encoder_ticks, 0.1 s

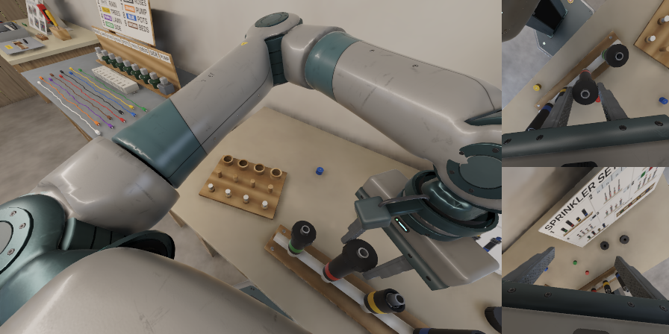R joints 142 40 -128 82 -53 96 -93, 603 -348 418, 0 0 -100, -83 -55 0, 128. L joints 100 -3 -78 126 104 -93 -93, 298 -94 207, 0 0 -100, 69 72 0, 51. Torso joints 647. Base. Camera 123 34 567, 56 31 -77, 48 -88 0
3668,2498,588,2977,1445,3138,989,128,3181,2011,1158,3480,3235,988,988,51,647,0,0,2048

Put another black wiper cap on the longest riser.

3668,2498,588,2977,1444,3138,988,128,3181,2012,1158,3478,3236,987,986,66,647,0,0,2048
